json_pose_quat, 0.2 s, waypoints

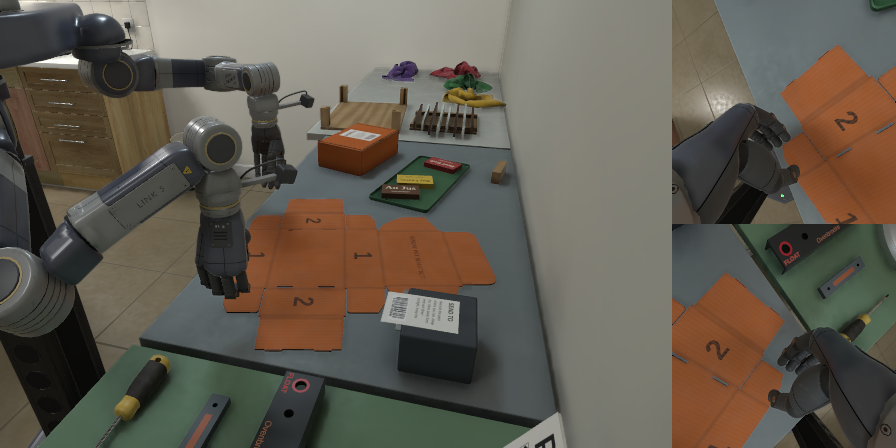R 467 -206 95, -4 57 -82, 7 -82 -57, 35, tips 15 22 124, 21 72 125, 4 71 125, -12 72 122, -27 75 109. L 449 171 96, 0 -57 -82, 1 -82 57, 34, tips 15 -23 124, 21 -72 125, 4 -72 125, -12 -72 122, -27 -74 109. Base. Camera 665 -838 539, -6 87 -48, 100 6 -1
{"right": {"position": [0.467, -0.206, 0.095], "rotation": [0.299, -0.953, -0.038, 0.012], "gripper": 0.035, "thumb": [0.015, 0.022, 0.124], "index": [0.021, 0.072, 0.125], "middle": [0.004, 0.071, 0.125], "ring": [-0.012, 0.072, 0.122], "little": [-0.027, 0.075, 0.109]}, "left": {"position": [0.449, 0.171, 0.096], "rotation": [0.300, 0.954, 0.004, 0.001], "gripper": 0.034, "thumb": [0.015, -0.023, 0.124], "index": [0.021, -0.072, 0.125], "middle": [0.004, -0.072, 0.125], "ring": [-0.012, -0.072, 0.122], "little": [-0.027, -0.074, 0.109]}, "base": [0.000, 0.000, 0.000]}

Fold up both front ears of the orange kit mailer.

{"right": {"position": [0.467, -0.202, 0.070], "rotation": [0.300, -0.953, -0.038, 0.011], "little": [-0.027, 0.074, 0.109]}, "left": {"position": [0.450, 0.171, 0.069], "rotation": [0.300, 0.954, 0.003, -0.001], "thumb": [0.015, -0.022, 0.124], "ring": [-0.012, -0.073, 0.122], "little": [-0.027, -0.075, 0.109]}}
